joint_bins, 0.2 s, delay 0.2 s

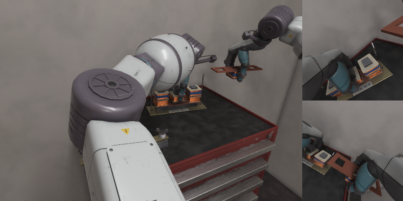R joints 137 41 -81 76 -108 77 -144, 949 -258 158, 3 0 -100, 100 -1 3, 51, tips 21 25 153, 30 96 155, 6 97 155. L joints 143 13 -104 61 80 -64 52, 1004 -27 73, 3 1 -100, -100 1 -3, 51, tips 22 -23 153, 30 -94 154, 6 -95 154. Torso joints 299. Camera 235 292 455, 86 -23 -45, -25 -97 0

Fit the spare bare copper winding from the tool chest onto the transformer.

128 128 128 128 128 128 128 77 128 128 128 128 128 128 128 128 128 128 128 128 129 127 128 129 78 128 128 128 128 128 128 128 128 128 128
